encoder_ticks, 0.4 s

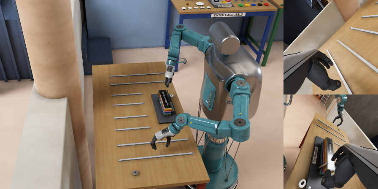R joints 95 67 -93 140 75 -52 16, 357 -151 125, 0 -1 -100, 49 87 -1, 20, tips 17 22 107, 17 72 108, 6 43 74. L joints 96 73 -101 114 55 -53 54, 511 348 85, 0 0 -100, -100 1 0, 51, tips 15 -13 125, 21 -79 125, 4 -80 126. Torso joints 297. Base. Camera 819 1476 1333, -13 -78 -61, -99 15 2
3127,2809,988,3641,2903,1460,2233,20,17,22,107,17,72,108,6,43,74,3143,2881,896,3342,2671,1446,2657,51,15,-13,125,21,-79,125,4,-80,126,297,0,0,2048

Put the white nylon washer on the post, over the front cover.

3116,2858,991,3609,3114,1473,1873,21,17,22,107,16,72,107,6,43,74,3143,2881,896,3342,2671,1446,2657,51,15,-13,125,21,-79,125,4,-79,126,297,0,0,2048
